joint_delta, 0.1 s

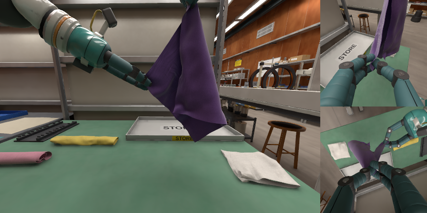R joints 118 48 -61 76 109 -104 -13, 477 -63 405, 14 17 -98, 24 95 20, 0, tips 0 -4 146, 12 1 147, -12 2 147. L joints 77 70 -60 119 -89 32 -91, 480 37 237, 37 -79 -49, -91 -40 -5, 0, tips 0 5 146, 12 -5 148, -12 -3 147. Torso joints 483. Base. Head 0 12. Camera 202 0 233, 98 0 -20, 0 -100 0

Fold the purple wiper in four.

R488507512513497493423500t500510495i500492496m500490496 L524507503493539552468500t500488494i500511495m500510495 B500500500
